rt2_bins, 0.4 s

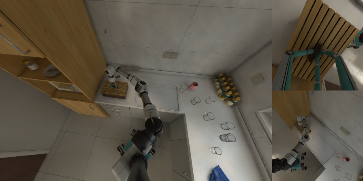R 682 -312 112, -2 7 -100, -58 81 7, 5, tips 0 -20 197, 3 1 199, -3 1 199. Base. Head -46 59. Camera 52 -59 1076, 36 -37 -86, -72 -70 0

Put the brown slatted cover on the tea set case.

0 128 128 127 128 126 128 183 128 128 128 128 128 128 128 128 128 128 128 128 128 128
